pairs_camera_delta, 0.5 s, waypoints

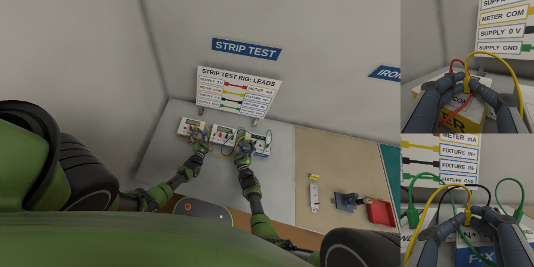R 272 52 947, 39 -81 45, 91 26 -33, 5, tips 0 -10 143, 12 14 146, -12 10 147. L -20 -18 982, -20 -86 47, 98 -12 18, 5, tips 0 10 143, 12 -12 147, -12 -11 146. Base. Camera 936, 0 -46 -89

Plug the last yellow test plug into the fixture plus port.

R: position x=+1 y=+5 z=+5 rotation rx=-0.9 ry=-0.2 rz=+0.2 grip=-5 thumb thumb_x=+0 thumb_y=+30 thumb_z=-19 index index_x=+0 index_y=-26 index_z=-13 middle middle_x=+0 middle_y=-28 middle_z=-16 | L: position x=-1 y=+4 z=+4 rotation rx=-0.9 ry=+0.0 rz=+0.0 grip=-4 thumb thumb_x=+0 thumb_y=-30 thumb_z=-19 index index_x=+0 index_y=+29 index_z=-15 middle middle_x=+0 middle_y=+27 middle_z=-14 | base forward=+0 left=+0 turn_left=+0.0
